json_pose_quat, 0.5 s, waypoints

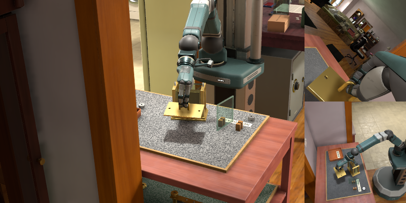R 746 313 140, 33 9 -94, 84 43 34, 0, tips 16 41 124, 21 51 124, 4 48 125. Base. Camera 2008 1217 897, -69 -58 -43, -62 78 -5
{"arm": {"position": [0.746, 0.313, 0.140], "rotation": [0.116, 0.518, 0.838, 0.128], "gripper": 0.000, "thumb": [0.016, 0.041, 0.124], "index": [0.021, 0.051, 0.124], "middle": [0.004, 0.048, 0.125]}, "base": [0.000, 0.000, 0.000]}

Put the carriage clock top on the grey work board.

{"arm": {"position": [0.801, 0.343, 0.057], "rotation": [0.119, 0.517, 0.838, 0.130], "thumb": [0.017, 0.051, 0.120], "index": [0.020, 0.044, 0.122], "middle": [0.004, 0.045, 0.123]}}
